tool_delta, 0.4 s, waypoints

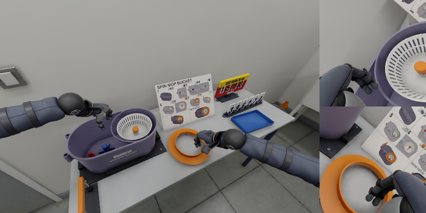R 206 583 366, 1 100 0, -42 0 91, 20, tips 15 29 124, 23 64 126, 6 64 125, -10 40 66, -22 40 59. L -255 458 424, 0 100 0, -13 0 -99, 44, tips 15 -17 125, 24 -77 125, 6 -76 126, -10 -41 66, -21 -39 59. Base. Camera 675, 0 65 76, 100 0 0

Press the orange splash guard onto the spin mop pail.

R500501538500501499501t500499501i500500500r500500500l500500500 L500500500500500500499t501500499i500499500m500500500r500500500l501500500 B500500500
